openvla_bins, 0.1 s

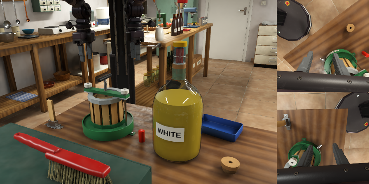R -243 -161 1127, 2 93 36, 41 -34 85, 48. L -13 -165 1119, 3 94 35, 36 32 -88, 48. Base. Camera 511, -3 -93 -36

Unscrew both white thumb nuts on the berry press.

129 128 128 128 128 128 111 129 128 128 128 128 128 112 141 149 118
